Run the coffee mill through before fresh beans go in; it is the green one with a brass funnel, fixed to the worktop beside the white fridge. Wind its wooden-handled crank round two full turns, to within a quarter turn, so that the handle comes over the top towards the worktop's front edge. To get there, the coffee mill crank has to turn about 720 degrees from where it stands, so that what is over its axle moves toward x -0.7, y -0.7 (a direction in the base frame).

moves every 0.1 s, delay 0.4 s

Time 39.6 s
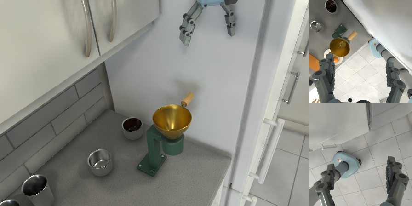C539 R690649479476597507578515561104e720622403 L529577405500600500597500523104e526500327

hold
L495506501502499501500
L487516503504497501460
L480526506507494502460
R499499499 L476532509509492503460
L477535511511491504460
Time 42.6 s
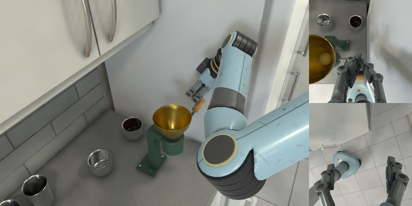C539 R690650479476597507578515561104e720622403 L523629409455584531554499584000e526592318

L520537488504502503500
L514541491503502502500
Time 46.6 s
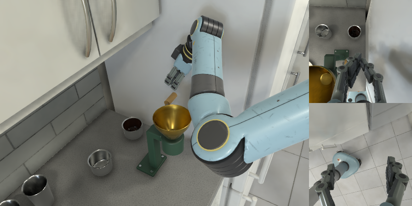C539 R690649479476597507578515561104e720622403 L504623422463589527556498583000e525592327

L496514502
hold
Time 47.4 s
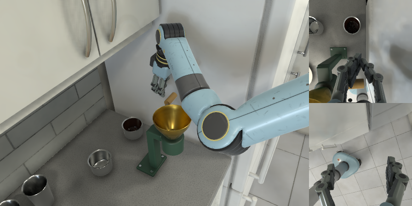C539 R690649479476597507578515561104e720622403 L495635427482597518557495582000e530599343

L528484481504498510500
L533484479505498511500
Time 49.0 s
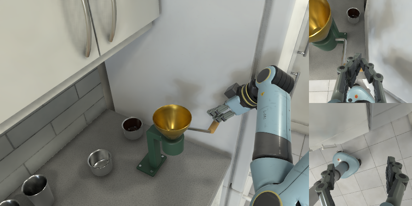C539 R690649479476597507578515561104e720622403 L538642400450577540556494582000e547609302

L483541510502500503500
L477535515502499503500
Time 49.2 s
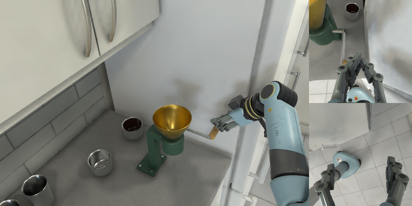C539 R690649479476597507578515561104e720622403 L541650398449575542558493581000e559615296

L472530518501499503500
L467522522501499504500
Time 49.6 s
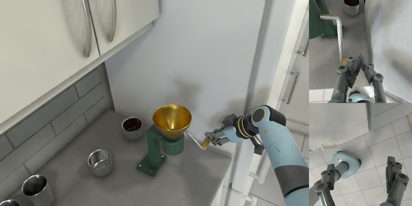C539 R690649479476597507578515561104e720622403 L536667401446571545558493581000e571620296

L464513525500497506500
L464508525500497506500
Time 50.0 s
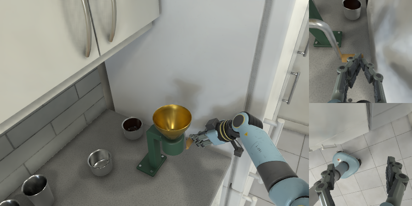C539 R690649479476597507578515561104e720622403 L523676410441568545557495582000e569624305

L468474522503498506500
L480460514504499507500
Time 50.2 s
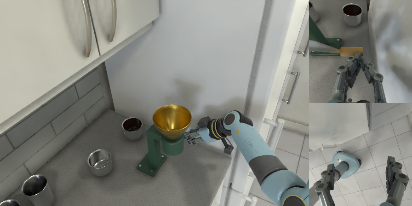C539 R690649479476597507578515561104e720622403 L516677415437564544556498583000e568625312

R502499498 L488454507505499508500
L495452504506499509500
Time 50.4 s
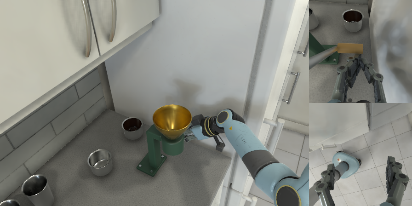C539 R690650479476597507578515561104e720622402 L509678420434562543554499584000e567626318

L499454500506499509500
L505459497506500508500
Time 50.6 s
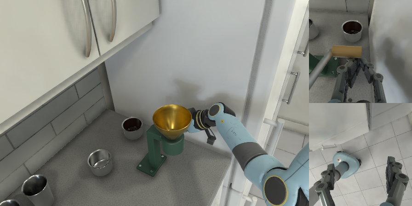C539 R689650480476597507578515561104e720622403 L503673424431558544553499585000e563625323

L508464495505500507500
L509473494504500506500
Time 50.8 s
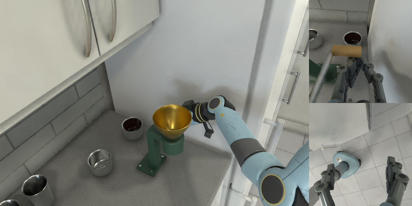C539 R690649479476597507578515561104e720622403 L501663425428552545553499585000e561624323

L509481494
L512494493498500496500
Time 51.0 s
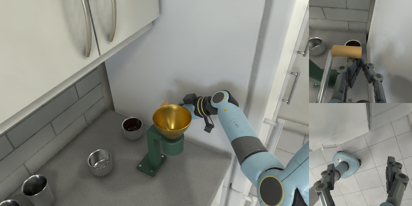C539 R690650479476597507578515561104e720622403 L502654425425546547552499585000e559623321

L517502489494500489500
L525498483491500485500
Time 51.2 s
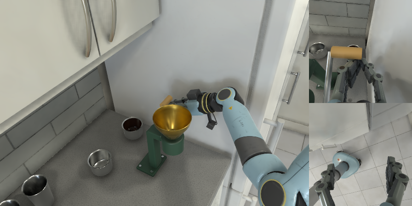C539 R690650479476597507578515561104e720622403 L504648424423542548552498585000e559622318

L530485480490501484500
L526472484490502484500
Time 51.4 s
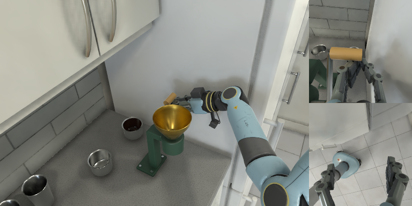C539 R690650479476597507578515561104e720622403 L506645423422540549552498585000e559622316

L515466490489502484500
L500464498489502484500
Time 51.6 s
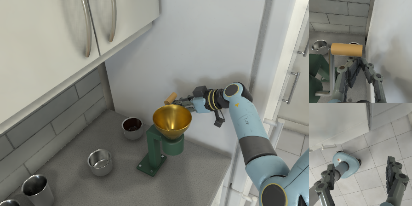C539 R690650479476597507578515561104e720622403 L509645420426549546552497585000e558621315

L487464505489502483500
L475469512489502483500
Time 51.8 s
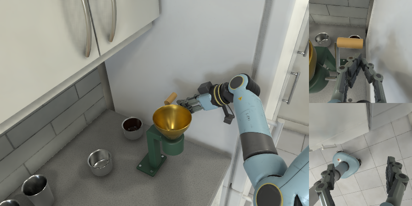C539 R690649479476597507578515561104e720622403 L515641416432559543552497585000e554618313

L468476516490502484500
L465490518491503484500
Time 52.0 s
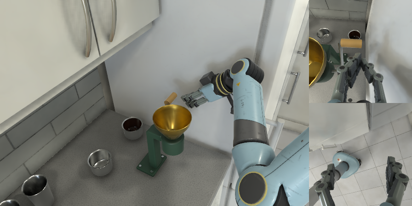C539 R690649479476597507578515561104e720622403 L518634415440569540553498585000e544612314

L466503518491503484500
L472517515492502485500
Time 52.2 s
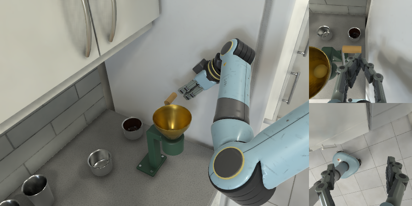C539 R690650479476597507578515561104e720622403 L514627416448578535554498584000e532601318

L479524512493502487500
L487526508495501491500
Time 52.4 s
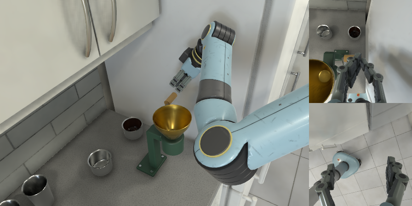C539 R690650479476597507578515561104e720622403 L508623420458586530555498583000e526593324

L492523505496501493500
L496514502
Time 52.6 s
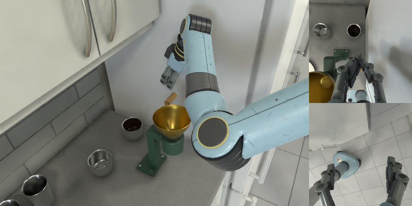C539 R690649479476597507578515561104e720622403 L501625424469592525556497582000e526593331

hold
L500500499
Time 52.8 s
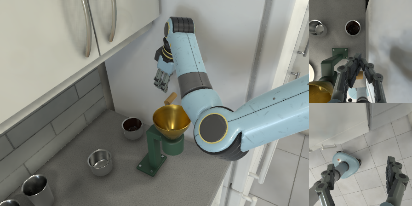C539 R690650479476597507578515561104e720622403 L497630426478595520557496582000e528596338

hold
hold
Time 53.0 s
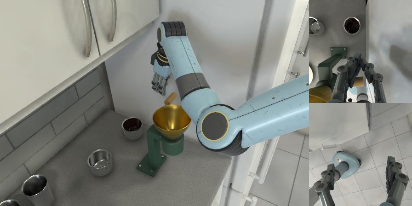C539 R690650479476597507578515561104e720622403 L496634427482597518558495582000e530598343

hold
L507498495501500501500
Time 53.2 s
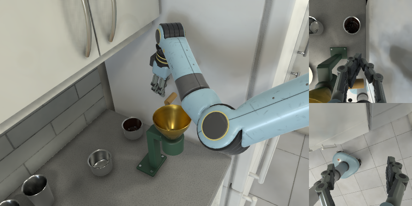C539 R690650479476597507578515561104e720622403 L495635427482597518558496582000e530599344

L515496490501499503500
L522490485502499506500
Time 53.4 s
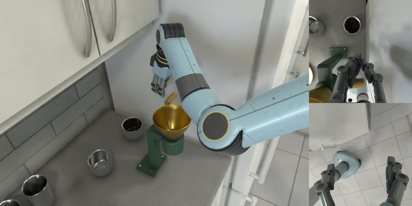C539 R690649479476597507578515561104e720622403 L495635427482597518557496582000e530599343

L525484484504498508500
L528484483504498509500
L528489483504499508500
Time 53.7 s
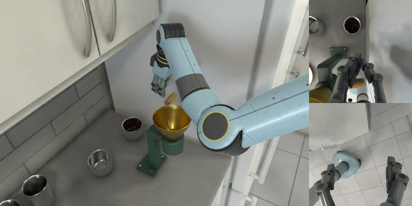C539 R690650479476597507578515561104e720622403 L496635426481597518557496582000e530599342

L523493486503499506500
L518496489502499504500
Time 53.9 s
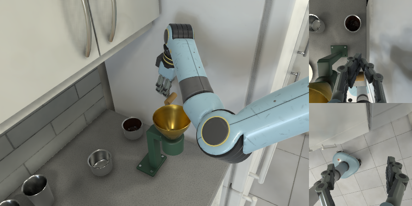C539 R690650479476597507578515561104e720622403 L500633424477595520557497582000e529598337

L510499494501499502500
hold
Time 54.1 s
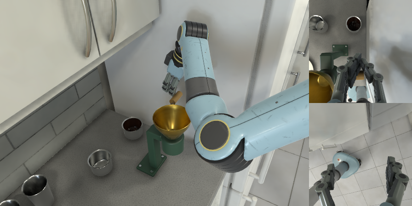C539 R690650479476597507578515561104e720622403 L505629420470593523556498583000e527595331

L500500500500500500500
hold
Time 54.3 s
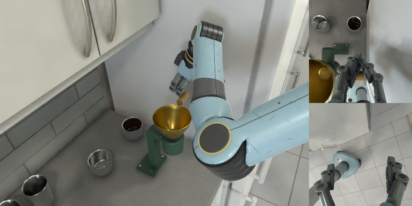C539 R690650479476597507578515561104e720622403 L510627417465590525556498583000e525593326

hold
L498490499
